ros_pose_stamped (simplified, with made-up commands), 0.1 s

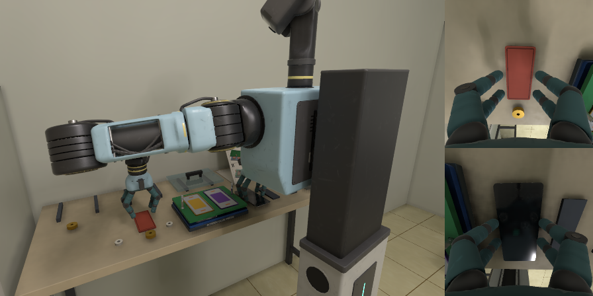R 313 -85 822, 0 0 -100, -8 -100 0, 62, tips 19 -39 131, 19 39 131, -19 39 131, -19 -39 131. L 417 320 845, 0 0 -100, -10 -99 0, 49, tips 19 33 131, 19 -33 131, -19 -33 131, -19 32 131. Base. Camera -348 529 1267, 78 -56 -27, -59 -81 -1
right_pose: {position: {x: 0.3132, y: -0.0855, z: 0.8217}, orientation: {x: 0.999, y: -0.041, z: 0.001, w: 0.001}}
right_gripper: {position: 0.0621}
right_thumb: {thumb_x: 0.0185, thumb_y: -0.0392, thumb_z: 0.1307}
right_index: {index_x: 0.0186, index_y: 0.0391, index_z: 0.1308}
right_middle: {middle_x: -0.0186, middle_y: 0.0393, middle_z: 0.1311}
right_ring: {ring_x: -0.0186, ring_y: -0.0394, ring_z: 0.1308}
left_pose: {position: {x: 0.4166, y: 0.3197, z: 0.8454}, orientation: {x: 0.999, y: -0.052, z: 0.002, w: 0.000}}
left_gripper: {position: 0.0495}
left_thumb: {thumb_x: 0.0185, thumb_y: 0.0331, thumb_z: 0.1309}
left_index: {index_x: 0.0186, index_y: -0.0326, index_z: 0.1310}
left_middle: {middle_x: -0.0186, middle_y: -0.0325, middle_z: 0.1310}
left_ring: {ring_x: -0.0186, ring_y: 0.0324, ring_z: 0.1311}
base: {forward: 0.0000, left: 0.0000, turn_left: 0.000}

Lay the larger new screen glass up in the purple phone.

right_pose: {position: {x: 0.3131, y: -0.0856, z: 0.8219}, orientation: {x: 0.999, y: -0.041, z: 0.002, w: 0.000}}
right_gripper: {position: 0.0545}
right_thumb: {thumb_x: 0.0185, thumb_y: -0.0347, thumb_z: 0.1307}
right_index: {index_x: 0.0186, index_y: 0.0346, index_z: 0.1308}
right_middle: {middle_x: -0.0186, middle_y: 0.0348, middle_z: 0.1311}
right_ring: {ring_x: -0.0186, ring_y: -0.0349, ring_z: 0.1308}
left_gripper: {position: 0.0496}
left_thumb: {thumb_x: 0.0185, thumb_y: 0.0324, thumb_z: 0.1314}
left_index: {index_x: 0.0186, index_y: -0.0327, index_z: 0.1310}
left_middle: {middle_x: -0.0186, middle_y: -0.0329, middle_z: 0.1310}
left_ring: {ring_x: -0.0186, ring_y: 0.0328, ring_z: 0.1311}
base: {forward: 0.0000, left: 0.0002, turn_left: 0.000}
